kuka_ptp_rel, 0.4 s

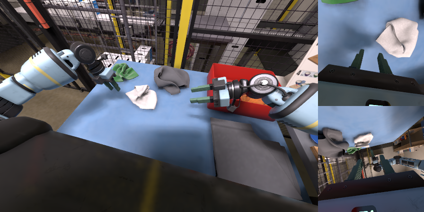R joints 99 46 -80 101 -52 43 -60, 509 -50 163, -1 90 -44, -100 -1 0, 50. L joints 83 61 -53 97 83 -87 25, 527 358 84, 11 -21 -97, -11 -97 20, 41. Torso joints 405. Base. Head 14 54. Camera 184 18 500, 56 14 -81, 25 -97 0

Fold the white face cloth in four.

R: PTP_REL {A1 0.07, A2 0.02, A3 0.01, A4 0.06, A5 -0.01, A6 0.00, A7 0.07}
L: PTP_REL {A1 1.06, A2 -5.99, A3 -0.76, A4 -10.27, A5 2.03, A6 -0.65, A7 8.09}
